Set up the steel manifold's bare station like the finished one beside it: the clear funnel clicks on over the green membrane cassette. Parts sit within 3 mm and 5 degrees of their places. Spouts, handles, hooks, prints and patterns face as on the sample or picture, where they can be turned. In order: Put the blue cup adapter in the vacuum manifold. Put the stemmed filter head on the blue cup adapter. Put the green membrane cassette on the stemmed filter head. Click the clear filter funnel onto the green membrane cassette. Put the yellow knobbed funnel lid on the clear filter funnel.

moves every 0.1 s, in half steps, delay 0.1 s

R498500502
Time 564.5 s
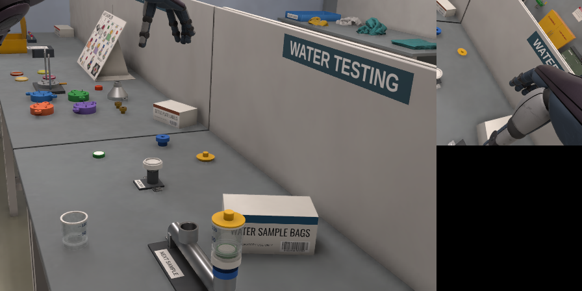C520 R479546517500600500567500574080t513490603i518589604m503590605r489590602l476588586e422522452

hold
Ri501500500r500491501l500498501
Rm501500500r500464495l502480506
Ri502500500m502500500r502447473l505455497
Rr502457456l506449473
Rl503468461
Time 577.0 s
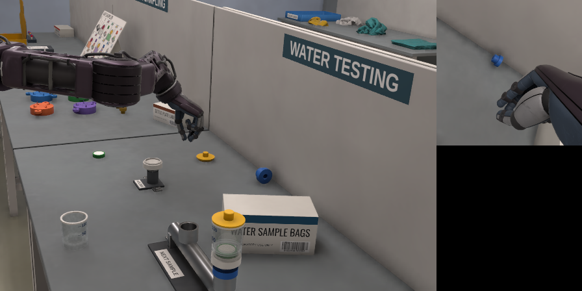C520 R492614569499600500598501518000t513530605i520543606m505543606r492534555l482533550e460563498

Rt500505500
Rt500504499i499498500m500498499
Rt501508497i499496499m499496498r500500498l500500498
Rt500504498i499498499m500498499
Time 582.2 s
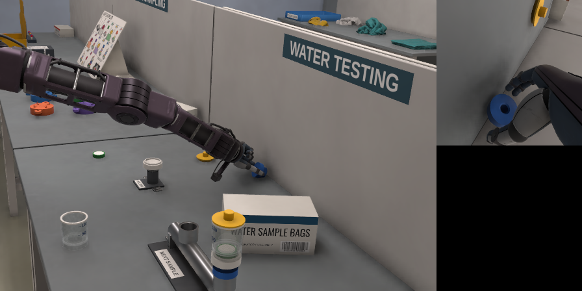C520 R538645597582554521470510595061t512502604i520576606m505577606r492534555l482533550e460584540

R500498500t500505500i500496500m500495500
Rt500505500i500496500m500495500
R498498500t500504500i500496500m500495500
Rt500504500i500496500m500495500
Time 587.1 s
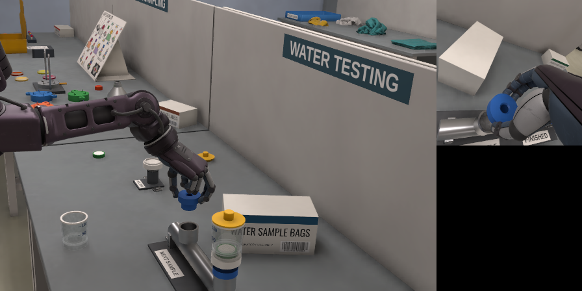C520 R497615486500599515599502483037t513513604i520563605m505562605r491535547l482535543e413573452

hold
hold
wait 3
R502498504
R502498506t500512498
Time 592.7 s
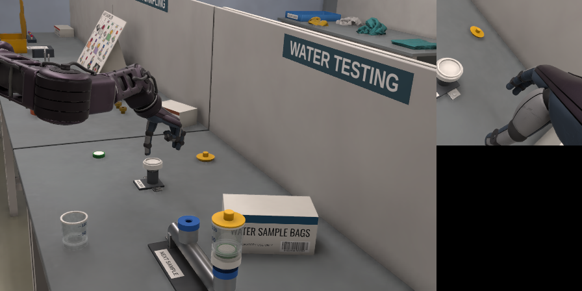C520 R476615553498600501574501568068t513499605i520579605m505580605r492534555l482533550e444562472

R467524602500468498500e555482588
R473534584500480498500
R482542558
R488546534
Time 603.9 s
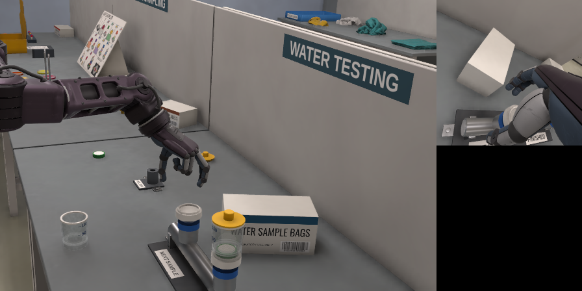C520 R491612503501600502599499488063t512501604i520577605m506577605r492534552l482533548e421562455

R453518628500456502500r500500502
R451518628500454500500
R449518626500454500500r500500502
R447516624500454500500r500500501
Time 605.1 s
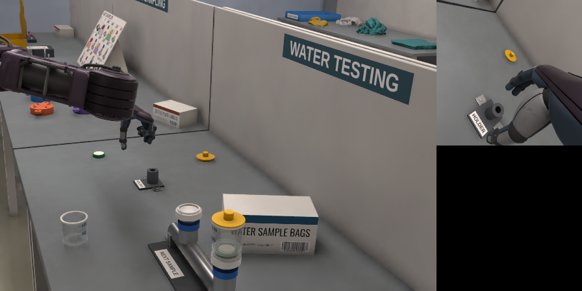C520 R456622579500600500567500574063t513502604i520577605m506577605r492534555l482533550e459569497

R419514607500456500500e521512614
R419516605500456500500e511516614
R421520603502462500500e499518618
R423524600502468500500
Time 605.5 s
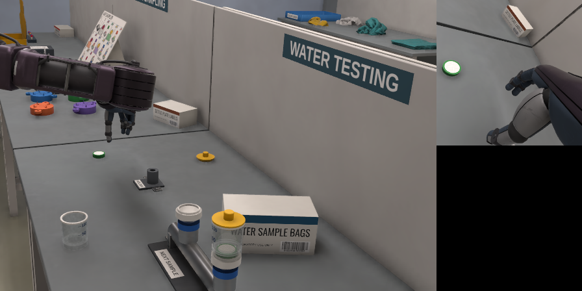C520 R440626602500600499539501592063t513502604i520577605m506577605r492534555l482533550e464571522

R431534588502478500500
R444542572500488500500
R462548548500496500500
R476548526
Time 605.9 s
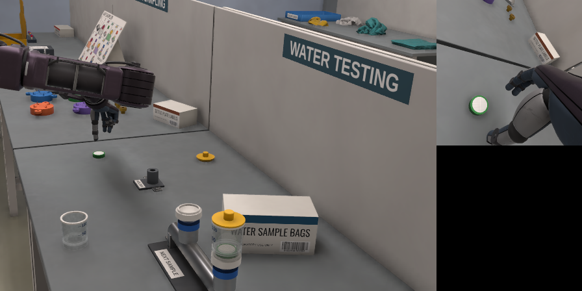C520 R426633621500600499523501597063t513502604i520577605m506577605r492534555l482533550e460577543

R488538510502500500500
R496524504
R498512502
hold
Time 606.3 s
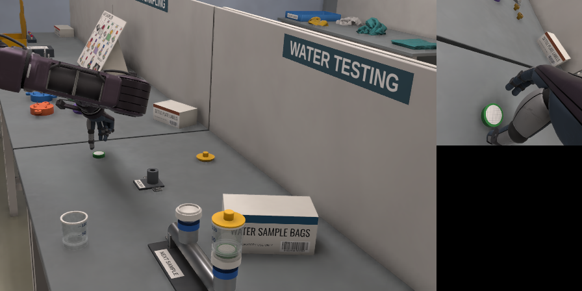C520 R423640624500600500522500597063t513502604i520577605m506577605r492534555l482533550e458583547

R498500500
hold
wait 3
R496500498
hold
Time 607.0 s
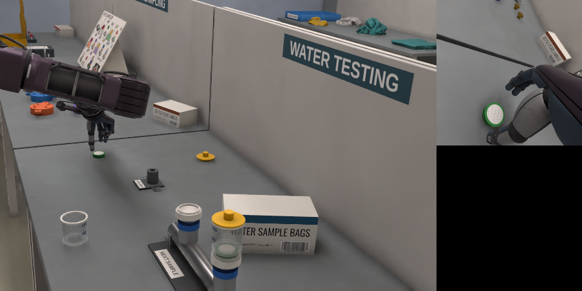C520 R423641624500600500522500597063t513502604i520577605m506577605r492534555l482533550e458584547

hold
hold
R500510502t500506500i500494500m500495500e500498502
R500522502
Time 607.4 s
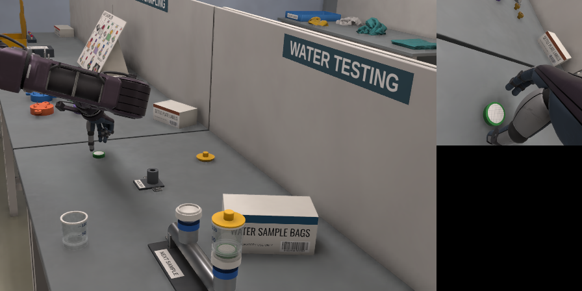C520 R423641624500600500522500597063t513502604i520577605m506577605r492534555l482533550e458584547

R500528502t500506500i500494500m500495500
R498526502t500506500i500494500m500495500
R498520502t500505500i500495500m500495500
R498512500t500505500i500495500m500495500
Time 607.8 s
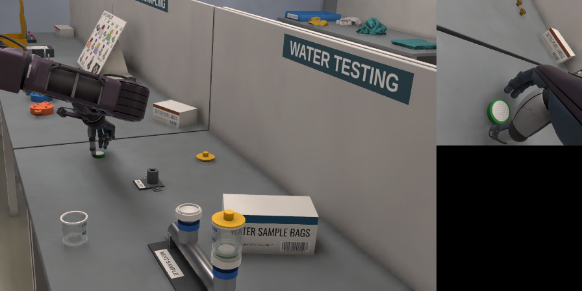C520 R424646624500600500523500597051t513508604i520571605m506572605r492534555l482533550e457586547

Rt500504500i500495500m500495500
R498502500t500504500i500495500m500495500
Rt500504500i500495500m500496500
Rt500504500i500495500m500496500
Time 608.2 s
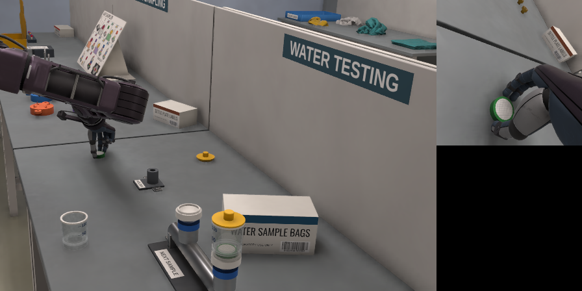C520 R424648624500600500522500597037t513514604i520563605m506565605r492534555l482533550e457587547

Rt500504500i500495500m500496500
Rt500499500i499500500m500496500
Rt501500500i499499500m499500500
Rt500506499i499497499m500499499
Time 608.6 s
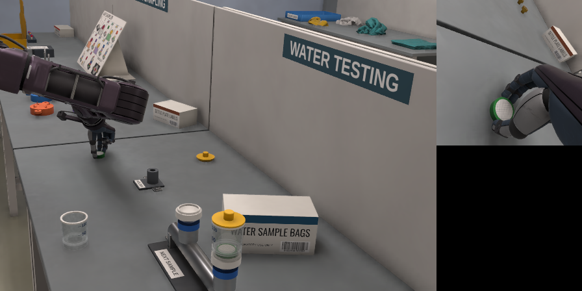C520 R424648624500600500523500597033t513515604i520560605m506560605r492534555l482533550e457588547

Rt500511498i500494499m500497499r500500498l501500498
Ri500495499
R498498502t501509499m500496499r500500497
R498494502i499495499l501500498
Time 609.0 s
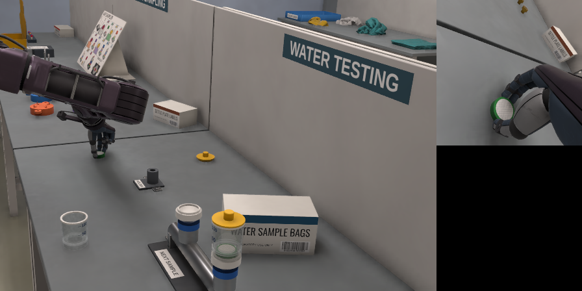C520 R424648624500600500523500597031t512517604i520560605m505561605r492533554l482533548e457588547

R498488500r500500498
R500478498r500500498l500500498
R506468492
R524454474498504500500r500500498l500500498
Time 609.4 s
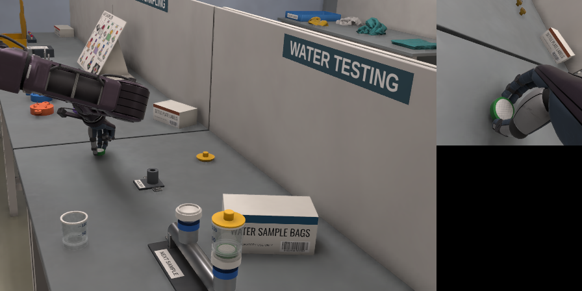C520 R424645624500600500522500597031t513517604i520560605m505560605r492533551l482533546e457586547

R546446452498510500500e526456444
R568448430500520498500r500500498l500501498e527454420
R583458417500528498500
R587466411500536500500
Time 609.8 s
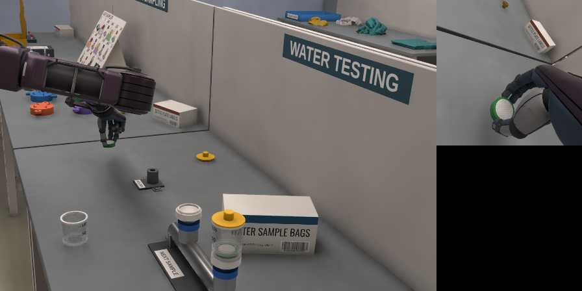C520 R433636615500600500530500595031t513517604i520560605m505560605r492533549l482533545e462578536

R587470409500540500500r500501499l500501499
R585472409498540500500e495474398
R585472405498540500500e487470400
R581472403500542500500e479474400
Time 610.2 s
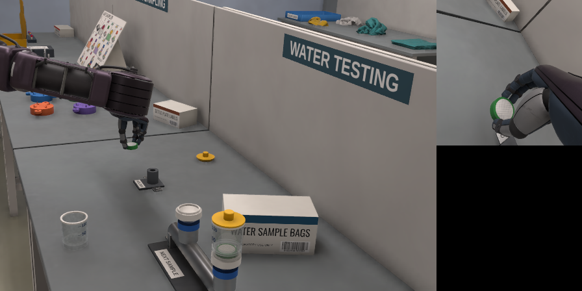C520 R452629596500600500554500584031t513517604i520560605m505560605r492534548l482535543e463573513

R579472399500542498500r500501499e471478402
R573472396498542498500e467476406
R569472394498542500500
R563472392500542500500
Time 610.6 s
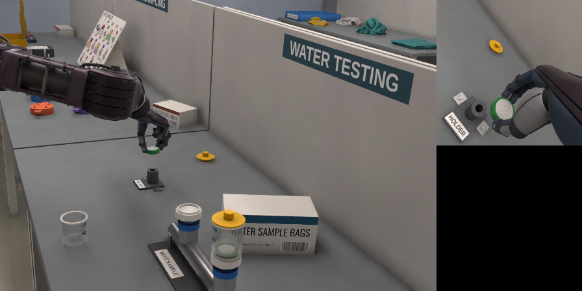C520 R469624574500600500577500564031t513517604i520560605m505560605r492535547l482535543e457567492

R561472386500542498500r499501500
R553470384498542498500
R547470382498540500500
R541472380500540500500
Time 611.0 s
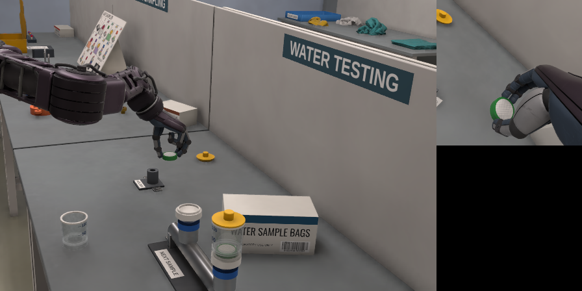C520 R483617547500600500594500534031t513517604i520560605m505560605r491536547l482535543e447564475

R533474378500542500500
R527474378498542500500
R523472378498540498500e438496454
R521474376498536498500e438500458
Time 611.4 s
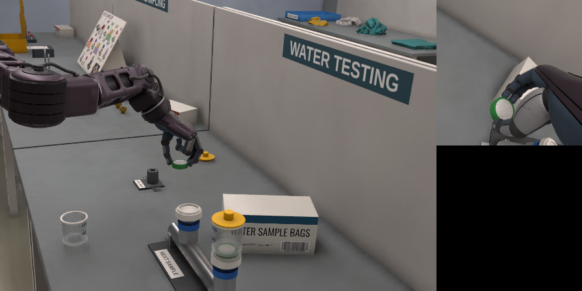C520 R490611521500600500600500505031t513517604i520560605m505560605r491536547l482535543e434562463

R519476378498528500500e438502462
R519484392500518500500e448502472
R517494406500512500500
R512506426
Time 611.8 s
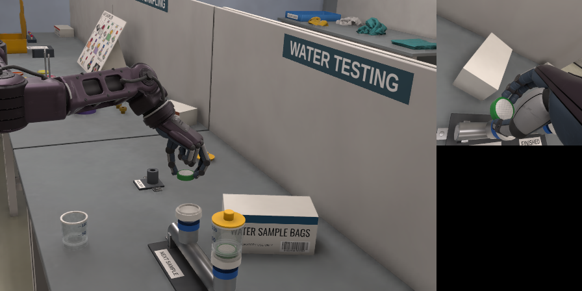C520 R494607499500600500599500488031t513517604i520560605m505560605r491536547l482535543e421562455

R508516446
R506520470
R502518490
R500510502
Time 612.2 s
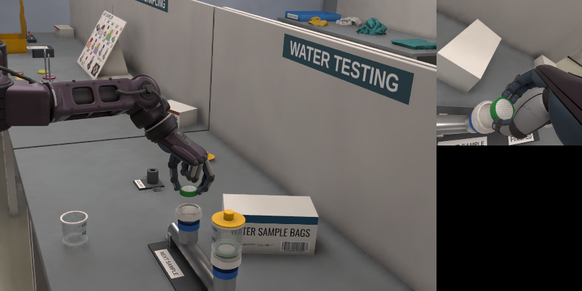C520 R496610486500600500599500485031t513517604i520560605m505560605r491536547l482535543e416562453

hold
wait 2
R500500502
R500502502
R500510502
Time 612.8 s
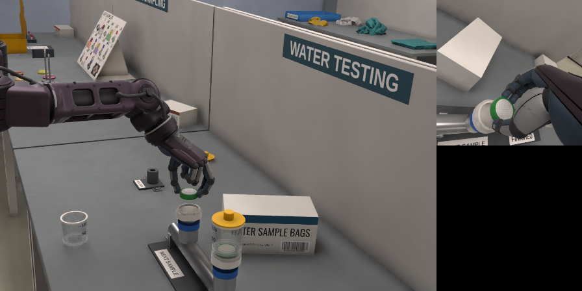C520 R496612486500600500599500485031t513517604i520560605m505560605r491536547l482535543e416562453

R500518504502498500500
R500526504
R500530502502498502500
R500524502
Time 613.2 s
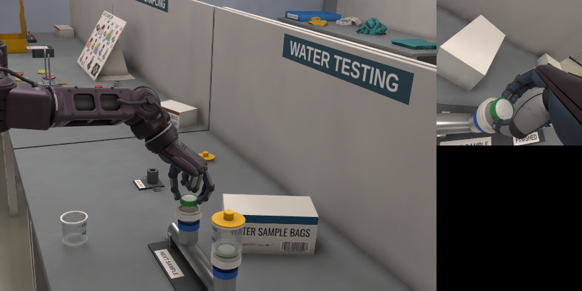C520 R496616486500600501599500486031t513517604i520560605m505560605r491536547l482535543e416562453

R498516502
R498508504
hold
hold
